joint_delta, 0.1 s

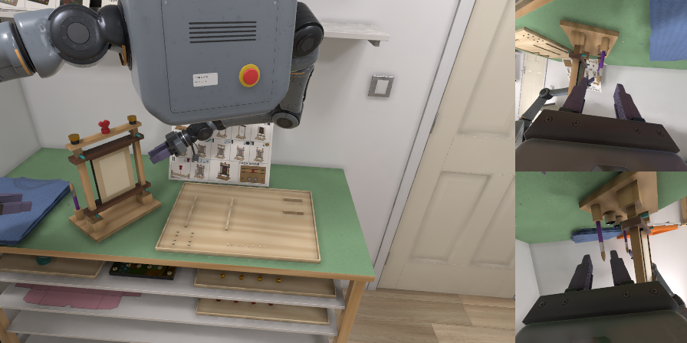R joints 26 20 -54 76 -44 7 15, 429 82 956, 5 91 -42, -100 5 -1, 34. L joints -18 81 -48 76 16 63 44, 272 487 969, 41 -81 -42, 89 45 1, 50. Torso joints 691. Base. Camera -728 248 1593, 75 -40 -52, -44 -90 5

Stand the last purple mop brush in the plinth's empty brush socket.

R490564535593467497545516 L460507523478549530536500 B500500500
